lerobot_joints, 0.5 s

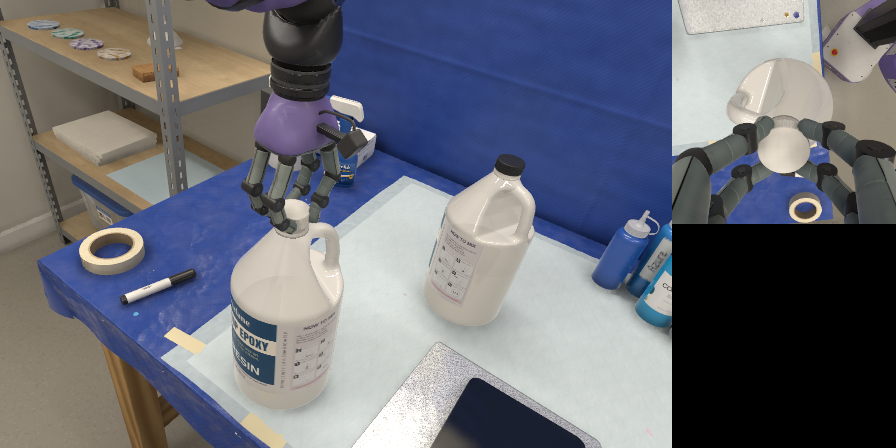R joints 39 4 -2 100 0 75 -169, 359 -257 309, 0 0 -100, -62 78 0, 18, tips 22 -15 145, 18 19 145, -18 16 145, -18 -16 145. Torso joints 513. Camera -98 -203 634, 78 -19 -59, -16 -98 11
{"j1.pos": 39.2, "j2.pos": 4.4, "j3.pos": -1.7, "j4.pos": 100.3, "j5.pos": 0.1, "j6.pos": 75.4, "j7.pos": -169.3, "grip.pos": 14, "thumb_x.pos": 21.7, "thumb_y.pos": -14.9, "thumb_z.pos": 145.0, "index_x.pos": 18.4, "index_y.pos": 19.0, "index_z.pos": 145.5, "middle_x.pos": -18.4, "middle_y.pos": 16.4, "middle_z.pos": 145.0, "ring_x.pos": -18.4, "ring_y.pos": -16.5, "ring_z.pos": 145.2, "t1.pos": 513.1}

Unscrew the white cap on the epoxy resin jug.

{"j1.pos": 39.2, "j2.pos": 4.1, "j3.pos": -1.8, "j4.pos": 100.5, "j5.pos": 0.0, "j6.pos": 75.3, "j7.pos": -168.5, "grip.pos": 18, "thumb_x.pos": 21.9, "thumb_y.pos": -18.1, "thumb_z.pos": 145.6, "index_x.pos": 18.4, "index_y.pos": 20.6, "index_z.pos": 145.8, "middle_x.pos": -18.4, "middle_y.pos": 19.9, "middle_z.pos": 145.5, "ring_x.pos": -18.4, "ring_y.pos": -19.7, "ring_z.pos": 146.1, "t1.pos": 513.0}
